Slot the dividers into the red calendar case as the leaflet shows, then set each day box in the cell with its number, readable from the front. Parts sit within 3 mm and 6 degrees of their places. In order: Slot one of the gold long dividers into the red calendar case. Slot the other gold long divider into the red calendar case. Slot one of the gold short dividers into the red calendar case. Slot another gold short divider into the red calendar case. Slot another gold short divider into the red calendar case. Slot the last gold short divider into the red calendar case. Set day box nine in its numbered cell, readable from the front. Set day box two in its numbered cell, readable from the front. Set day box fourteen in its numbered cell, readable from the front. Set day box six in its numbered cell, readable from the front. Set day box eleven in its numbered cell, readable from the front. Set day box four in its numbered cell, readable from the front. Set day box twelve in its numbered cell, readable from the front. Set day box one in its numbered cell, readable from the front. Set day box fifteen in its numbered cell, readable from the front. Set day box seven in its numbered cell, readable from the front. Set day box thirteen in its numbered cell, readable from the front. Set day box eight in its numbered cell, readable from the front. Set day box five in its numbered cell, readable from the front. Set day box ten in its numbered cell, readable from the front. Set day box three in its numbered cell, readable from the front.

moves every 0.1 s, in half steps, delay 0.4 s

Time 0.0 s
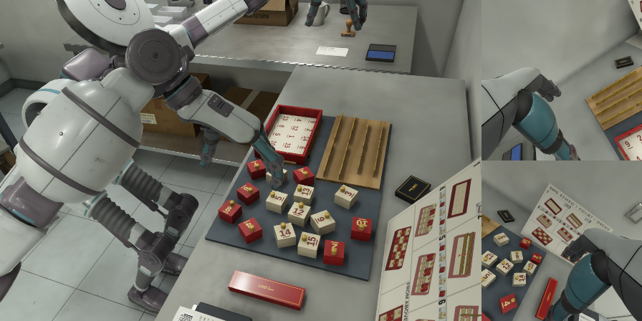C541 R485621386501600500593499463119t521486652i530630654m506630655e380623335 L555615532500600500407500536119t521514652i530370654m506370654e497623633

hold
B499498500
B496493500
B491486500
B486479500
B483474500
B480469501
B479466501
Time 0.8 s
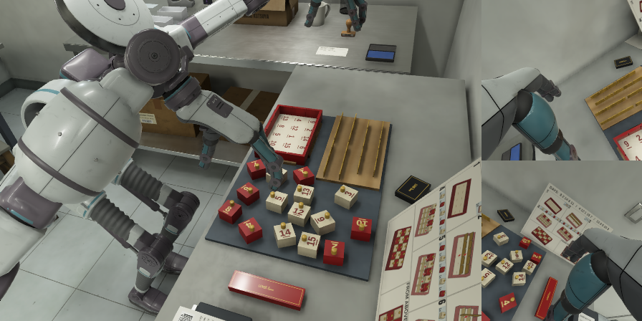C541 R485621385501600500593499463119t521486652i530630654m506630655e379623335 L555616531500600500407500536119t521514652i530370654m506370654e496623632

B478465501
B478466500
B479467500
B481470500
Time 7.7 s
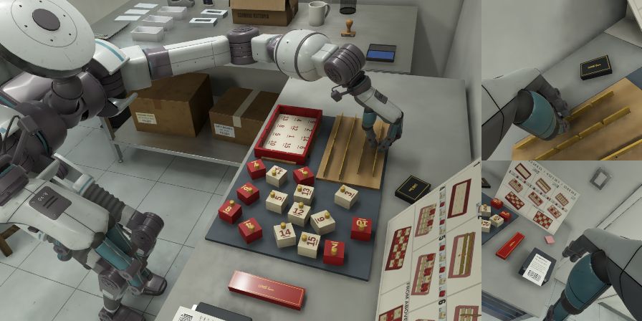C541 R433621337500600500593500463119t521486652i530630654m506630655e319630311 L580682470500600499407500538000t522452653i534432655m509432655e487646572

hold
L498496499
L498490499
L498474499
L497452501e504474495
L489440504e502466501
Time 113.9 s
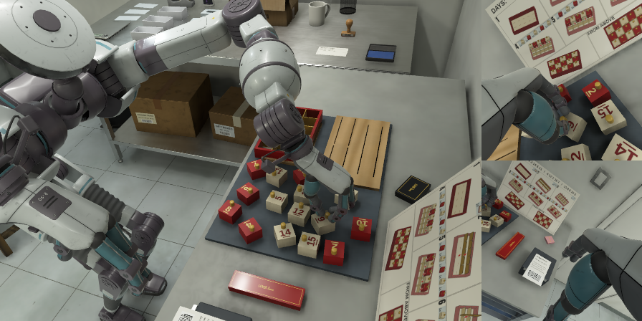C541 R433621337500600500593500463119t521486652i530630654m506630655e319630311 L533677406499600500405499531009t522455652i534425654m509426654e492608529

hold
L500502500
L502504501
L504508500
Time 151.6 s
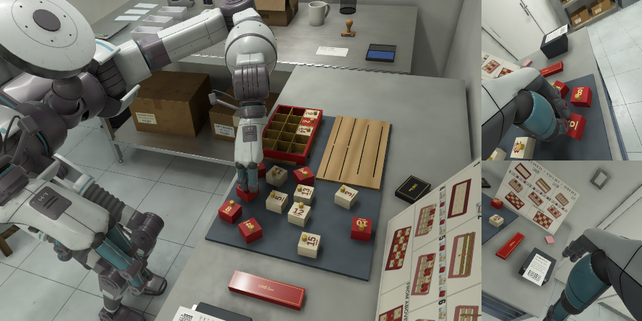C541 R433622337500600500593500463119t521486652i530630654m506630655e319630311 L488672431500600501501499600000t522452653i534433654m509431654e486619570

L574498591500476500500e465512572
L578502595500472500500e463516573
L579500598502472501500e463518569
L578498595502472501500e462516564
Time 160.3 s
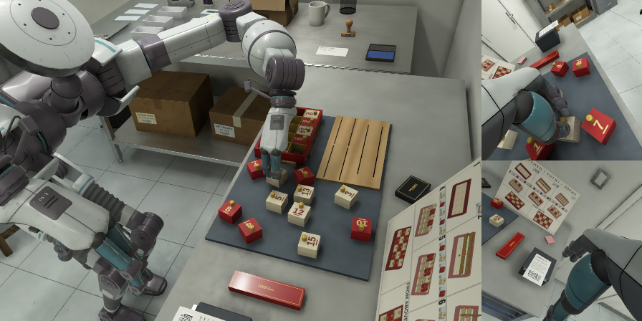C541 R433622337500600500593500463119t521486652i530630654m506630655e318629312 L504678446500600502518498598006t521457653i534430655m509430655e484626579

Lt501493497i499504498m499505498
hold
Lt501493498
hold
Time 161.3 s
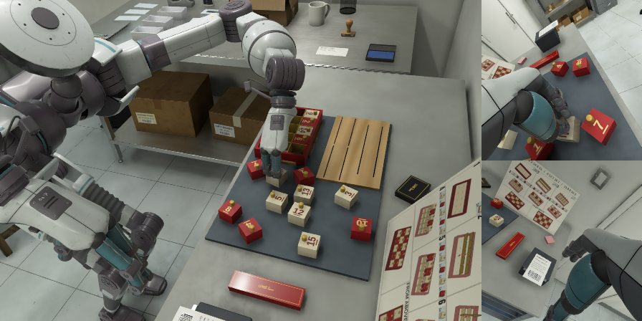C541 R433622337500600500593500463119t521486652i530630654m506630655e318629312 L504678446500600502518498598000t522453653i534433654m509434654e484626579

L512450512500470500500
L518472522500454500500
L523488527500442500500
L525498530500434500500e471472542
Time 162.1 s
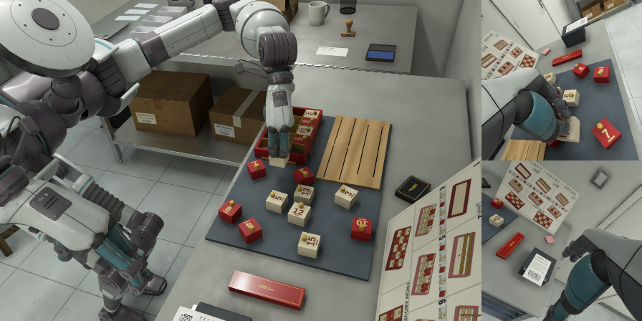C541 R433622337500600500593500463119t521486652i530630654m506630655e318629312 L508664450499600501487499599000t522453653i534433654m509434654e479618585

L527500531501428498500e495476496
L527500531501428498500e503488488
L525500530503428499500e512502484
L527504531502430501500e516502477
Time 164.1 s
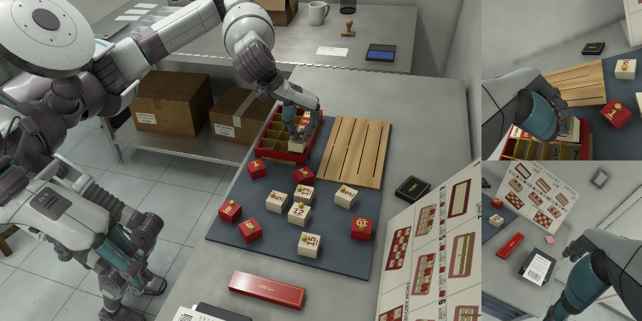C541 R433622337500600500593500463119t521486652i530630654m506630655e318629312 L525668470499600499401499488000t522453653i534433654m509434654e479609582

L500510500
L498510499
L500510500
L500510500
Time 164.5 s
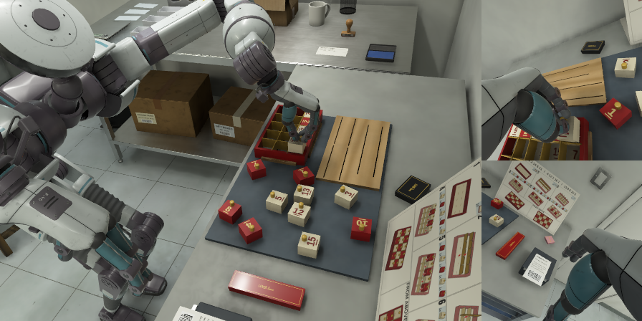C541 R433622337500600500593500463119t521486652i530630654m506630655e318629312 L525669470498600499401498488000t522453653i534433654m509434654e479610582

L500510500
L500510500
L500510500
L500512500
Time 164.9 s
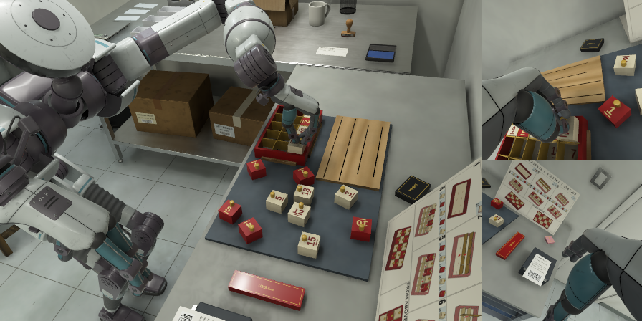C541 R433622337500600500593500463119t521486652i530630654m506630655e318629312 L525671470497600499401497488000t522453653i534433654m509434654e479611582

L500512500
L500510500
L500510500
L500510500
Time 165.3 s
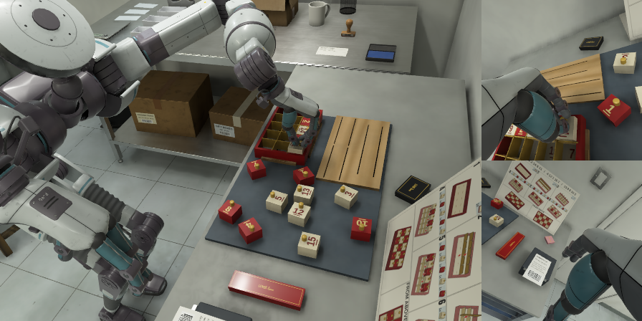C541 R433622337500600500593500463119t521486652i530630654m506630655e318629312 L525673470498600499401497488000t522453653i534433654m509434654e480612582

L500510500
L500510500
hold
hold
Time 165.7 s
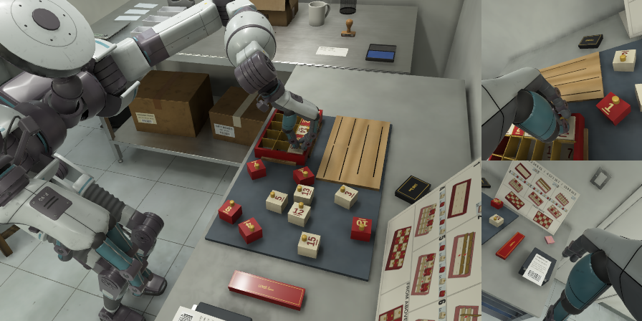C541 R433622337500600500593500463119t521486652i530630654m506630655e318629312 L525676470498600499401497489000t522453653i534433654m509434654e480613582

L500500500
hold
hold
hold
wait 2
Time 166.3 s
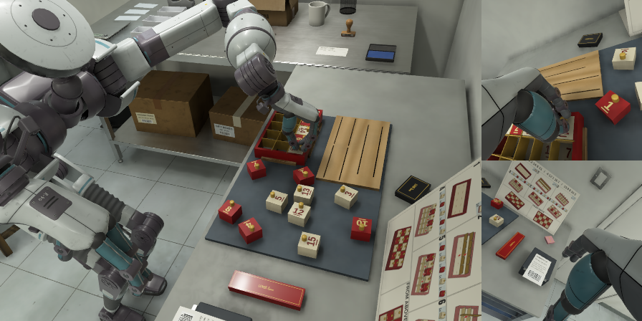C541 R433622337500600500593500463119t521486652i530630654m506630655e318629312 L524677470498600499401498488000t522453653i534433654m509434654e480614582

Lt501494498i499503499m500502499
Lt500498499i500499500m500498500
Lt500504500i500495500m500493500
Lt500506501i500493501m500491501
Lt500506501i500493500m501492501
Li500494501
L500498500m500499500
L500492500i500497501
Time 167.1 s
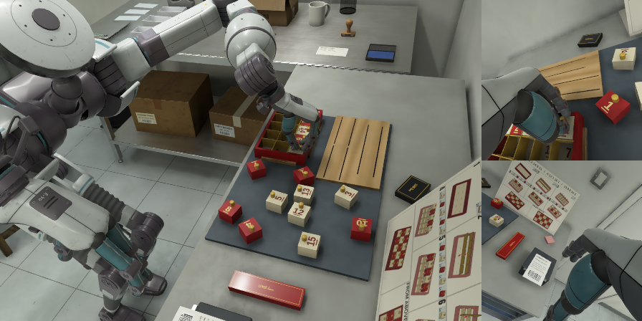C541 R433622337500600500593500463119t521486652i530630654m506630655e318629312 L524677470498600499401498488004t521455652i534430654m509430654e480614582

L499480497500502500500i500499500m500501500
L495466491500506500500i500501500
L488462479500514500500i500502500
L477474456499526497500
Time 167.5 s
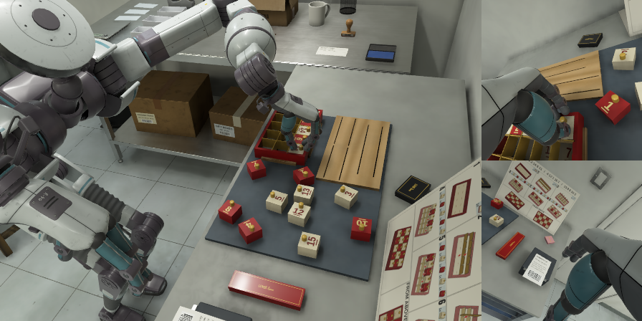C541 R433622337500600500593500463119t521486652i530630654m506630655e318629312 L524677470498600499401497488015t521459653i534423655m509424654e480614582

L466490433501540498500e509488476
L455498414500552500500e514494467
L449498402498560499500e516498463
L445502398498562499500e518500458
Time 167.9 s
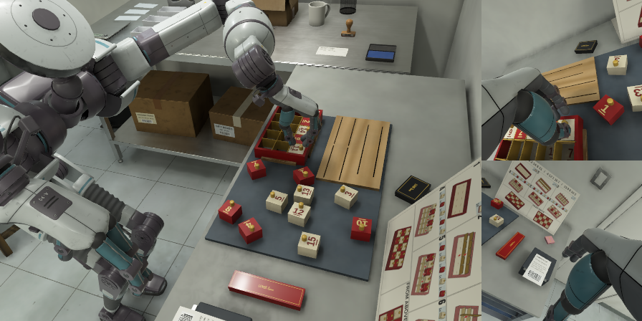C541 R433622337500600500593500463119t521486652i530630654m506630655e318629312 L523670467498600499400498496014t522460653i534424655m509425654e480612581

L446500396498562499500e520500454
L446500396497564501500e522508446
L446500396497564501500e522510446
L446500396497564501500e521510437
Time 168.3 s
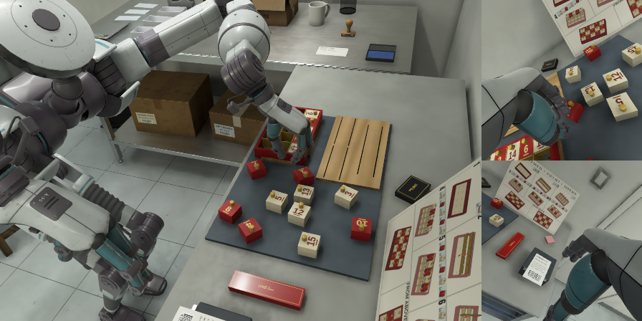C541 R433622337500600500593500463119t521486652i530630654m506630655e318629312 L512670446499600501408499539014t522460653i534425655m509425654e484610572

L446502396497562501500e522514431
L448504397497562501500e521516428
L452508406497558501500e520520427
L460512421497548501500e516524434
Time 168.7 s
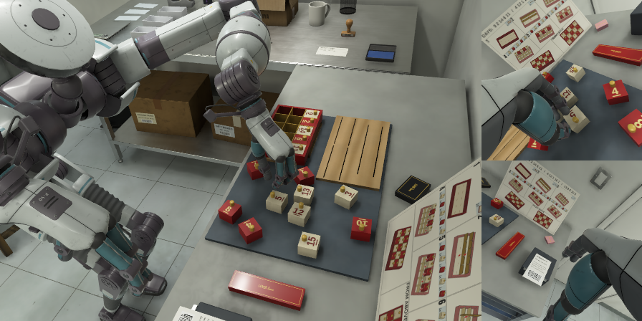C541 R433622337500600500593500463119t521486652i530630654m506630655e318629312 L500670424500600502435498576014t522460653i534425655m509425654e488611559

L471514441497534501500e512522452
L483510467497520501500e508520470
L494502486497510501500e503508490
L497500496
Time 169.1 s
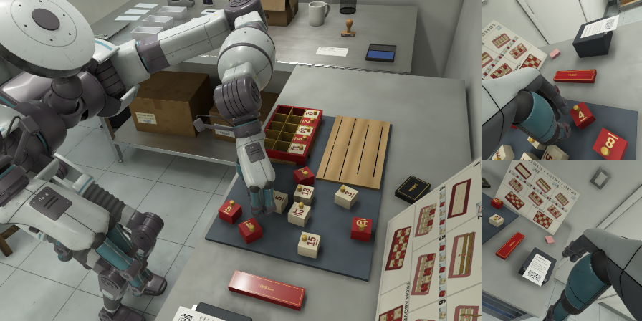C541 R433622337500600500593500463119t521486652i530630654m506630655e318629312 L490671405501600502470498595014t522460653i534425655m509425654e492614543

hold
hold
hold
L500506500
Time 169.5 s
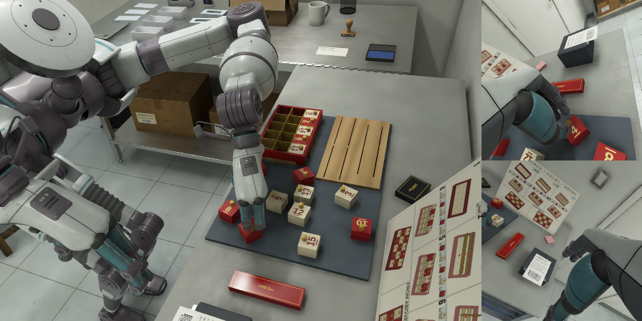C541 R433622337500600500593500463119t521486652i530630654m506630655e318629312 L488672400501600501479499598014t522460653i534425655m509425654e493616540

L500514500499500502500
L500522500
L500524500
L500520500
L500514500
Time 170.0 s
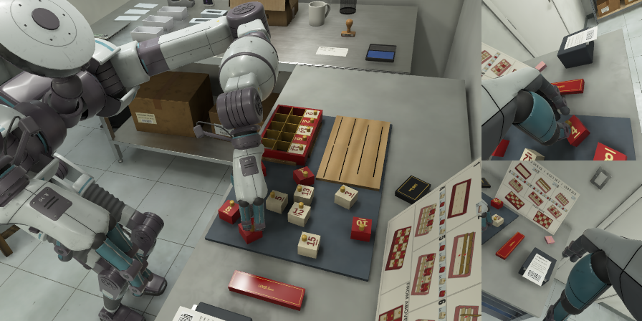C541 R433622337500600500593500463119t521486652i530630654m506630655e318629312 L488673400500600501479499598014t522460653i534425655m509425654e493616540

hold
hold
L500502500t500498500i500503500m500502500
Lt500495500i500506500m500505500
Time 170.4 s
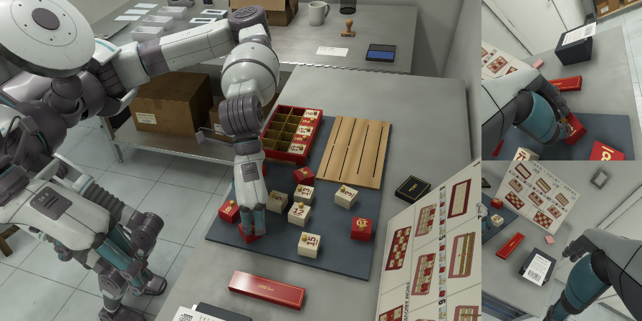C541 R433622337500600500593500463119t521486652i530630654m506630655e318629312 L488677400500600501479499598014t522460653i534425655m509425654e494619540

Li500507500
Lt500495500i500507499m500505500
Lt500495500i500507499m500505500
L500502500t500498500m500502500
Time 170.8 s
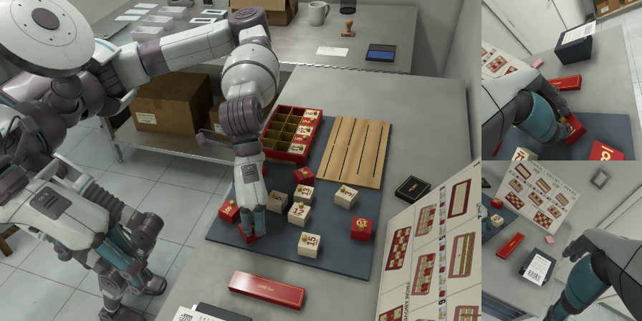C541 R433622337500600500593500463119t521486652i530630654m506630655e318629312 L488678400500600501479499598012t522459653i534426655m509426654e494620540

Lt500497499i499502500m499501499
Lt500494498i499502499m499503498
Lt501492497
Lt501491497i499505498m500505498
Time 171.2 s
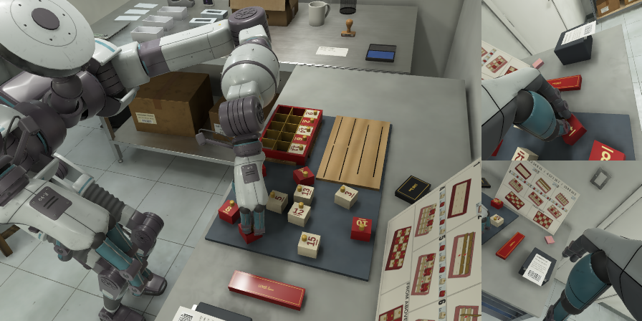C541 R433622337500600500593500463119t521486652i530630654m506630655e318629312 L488678400500600501479499598001t522454654i534434655m509431655e494620540

hold
hold
L500494500
L500484500
L500462500e497476501
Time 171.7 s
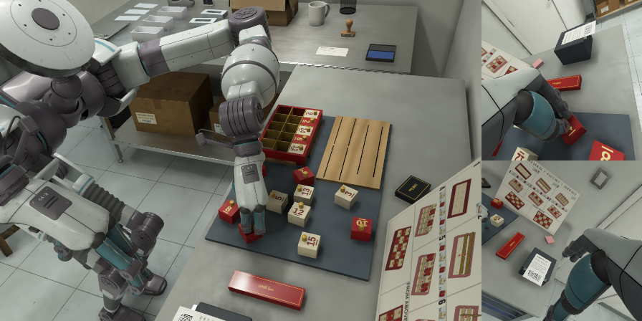C541 R433622337500600500593500463119t521486652i530630654m506630655e318629312 L488678400500600501479499598000t522452653i534434655m509432654e494620540

L501444503e493466505
L506438516500498500500
L512446535500494500500
L523466562500490500500
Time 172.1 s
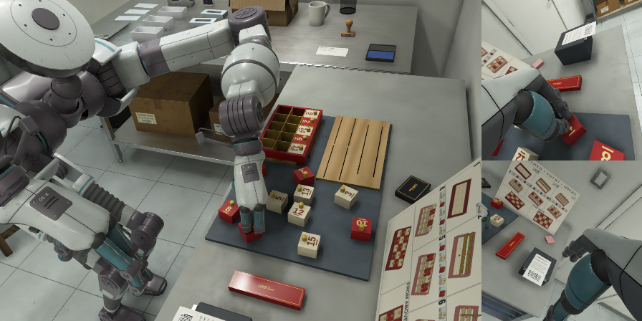C541 R433622337500600500593500463119t521486652i530630654m506630655e318629312 L488677400500600501479499598000t522453653i534435655m509432654e494619540

L532486586500486500500e483494585
L536498604502482501500e478498596
L538498609502480501500e473502602
L541502613502480501500e468512607
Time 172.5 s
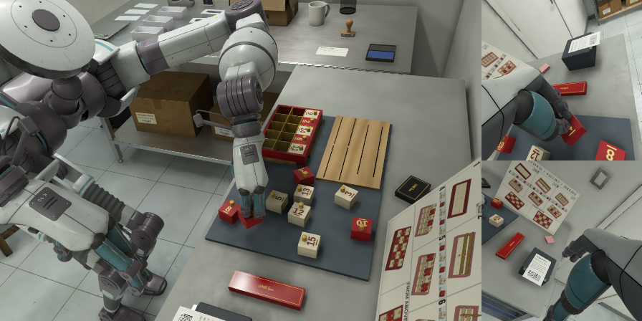C541 R433622337500600500593500463119t521486652i530630654m506630655e318629312 L490664405500600500477500597000t522453653i534435655m509432654e492613547

L541500613500480500500e463514604
L540500615500480500500e458514602
L540500615502480501500e455516598
L540500615502478501500e452516590
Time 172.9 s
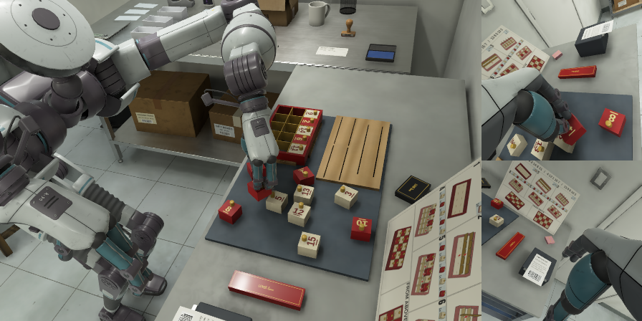C541 R433622337500600500593500463119t521486652i530630654m506630655e318629312 L496663424500600500466500594000t522453653i534435655m509432654e488613563

L541500613502480501500e449518587
L541500613502480501500e447520583
L541500613502480501500e445520578
L541500613500480500500e442522574
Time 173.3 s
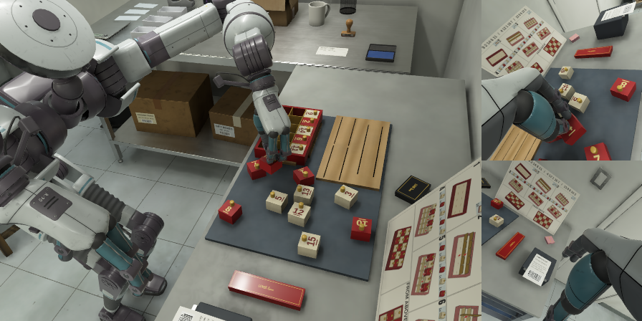C541 R433622337500600500593500463119t521486652i530630654m506630655e318629312 L505663448500600500452500588000t522453653i534435655m509432654e479617585

L541500613500480500500e443524568
L541500613502480501500e443524563
L541500613502480501500e441518558
L539502612502480501500e444520553
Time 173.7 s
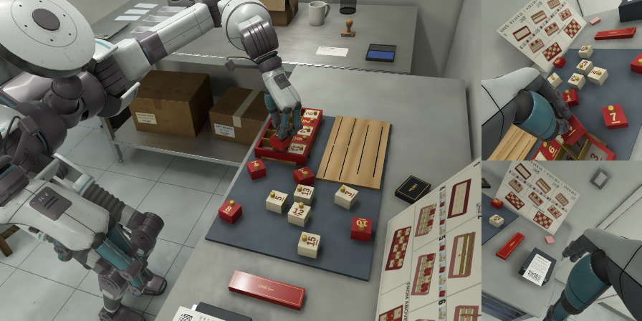C541 R433622337500600500593500463119t521486652i530630654m506630655e318629312 L515663475499600499438500579000t522453653i534435655m509432654e465622607

L540500606501480498500
L532510591501482498500
L523524571502486501500
L517522544502492501500
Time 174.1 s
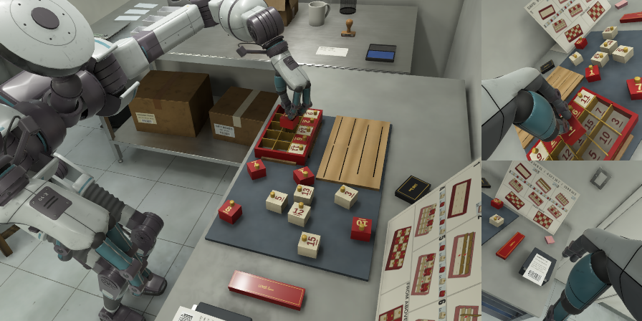C541 R433622337500600500593500463119t521486652i530630654m506630655e318629312 L522664496499600499429500570000t522453653i534435655m509432654e455626617

L510516520
hold
L500502500
hold
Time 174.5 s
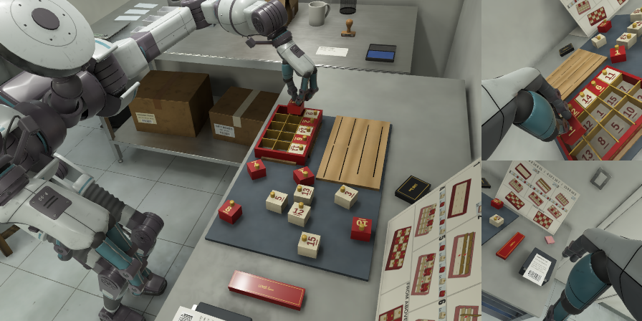C541 R433622338500600500593500463119t521486652i530630654m506630655e318629312 L529666515499600499420500560000t522453653i534435655m509432654e445631626

hold
hold
L500502500501498498500
L498504499
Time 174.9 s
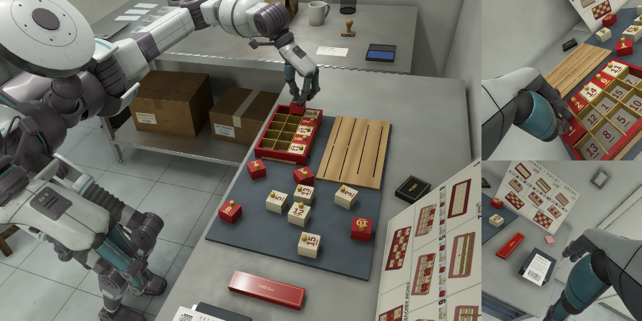C541 R433622337500600500593500463119t521486652i530630654m506630655e318629312 L530668518499600499420499560000t522453653i534435655m509432654e444632626

L498508499
L500510500
L502512501
L500510500
L499510502
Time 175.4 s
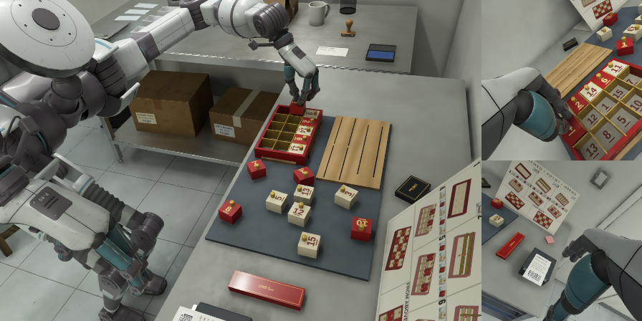C541 R433622337500600500593500463119t521486652i530630654m506630655e318629312 L530668518500600500419500559000t522453653i534435655m509432654e444632627

L499510502
L500512500
L501512498
L500510500
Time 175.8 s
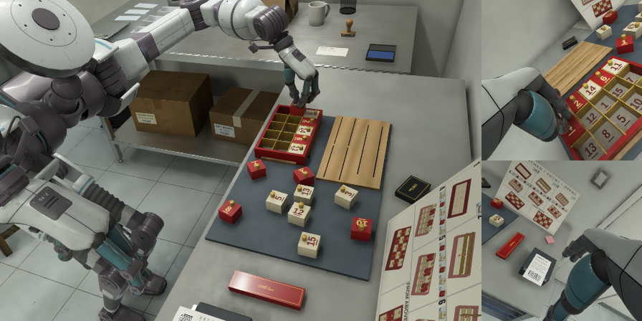C541 R433622337500600500593500463119t521486652i530630654m506630655e318629312 L530670518500600500419500559000t522453653i534435655m509432654e444632627

L500510500
L500510500
L500510500
L500510500
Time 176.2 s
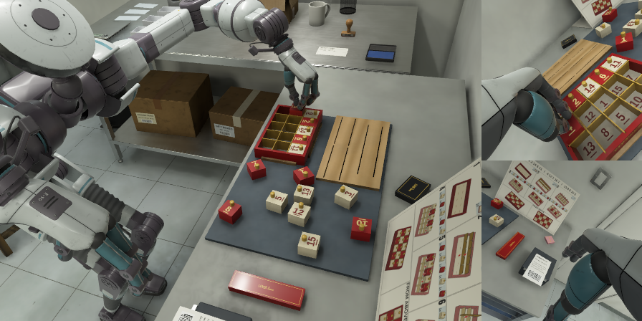C541 R433622337500600500593500463119t521486652i530630654m506630655e318629312 L530673518500600500419500559000t522453653i534435655m509432654e444633627

L498510499
L498510499
L500510500
hold
